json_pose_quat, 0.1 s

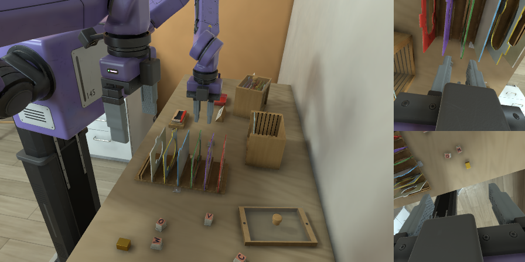R 361 -225 340, 0 0 -100, 0 -100 0, 94. L 387 107 178, 1 1 -100, -99 -14 -1, 28. Base. Camera 597 -599 593, -26 80 -53, 94 33 4
{"right": {"position": [0.361, -0.225, 0.340], "rotation": [0.001, -1.000, -0.001, -0.001], "gripper": 0.094}, "left": {"position": [0.387, 0.107, 0.178], "rotation": [0.005, -0.756, 0.655, 0.000], "gripper": 0.028}, "base": [0.000, 0.000, 0.000]}

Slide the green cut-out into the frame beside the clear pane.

{"left": {"position": [0.382, 0.102, 0.178], "rotation": [0.001, -0.756, 0.655, 0.000]}}
